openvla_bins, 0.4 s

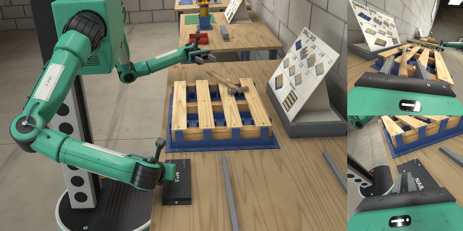R -22 171 1242, 27 2 96, 96 8 -27, 14. L 175 -282 1879, 39 37 -85, -92 22 -33, 60. Base. Camera 749, -6 -89 -45

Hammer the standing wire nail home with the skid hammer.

128 128 128 128 128 128 32 131 141 126 127 127 131 139 128 128 128
